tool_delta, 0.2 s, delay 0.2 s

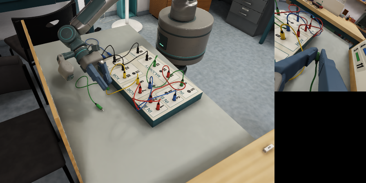R -109 548 592, 61 47 -64, -66 -15 -73, 10. Base. Camera 1402, 2 70 72, 100 -3 0

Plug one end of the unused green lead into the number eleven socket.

R551485456503456491490 B500500500
